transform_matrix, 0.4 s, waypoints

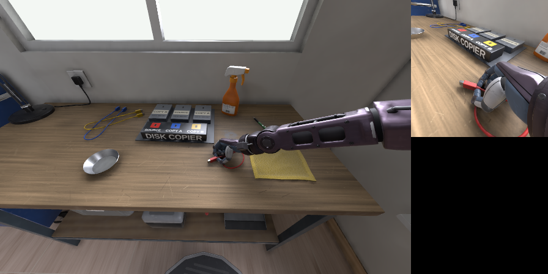R 444 36 -2, -32 45 -83, 82 58 0, 0, tips 15 28 90, 17 44 91, 5 37 60, -8 34 54, -18 33 48. Base. Head 11 42. Camera 132 14 389, 72 14 -67, 19 -98 0
matrix: -0.478 0.818 -0.321 0.444 0.683 0.576 0.450 0.036 0.553 -0.004 -0.833 -0.002; gripper: 0.000; thumb: 0.015 0.028 0.090; index: 0.017 0.044 0.091; middle: 0.005 0.037 0.060; ring: -0.008 0.034 0.054; little: -0.018 0.033 0.048
base: 0.000 0.000 0.000
head: 0.191 0.740

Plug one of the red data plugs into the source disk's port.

matrix: -0.519 0.803 -0.294 0.448 0.670 0.595 0.444 0.039 0.531 0.033 -0.847 0.038; thumb: 0.015 0.034 0.088; index: 0.017 0.041 0.089; middle: 0.005 0.037 0.057; ring: -0.008 0.034 0.051; little: -0.018 0.033 0.045
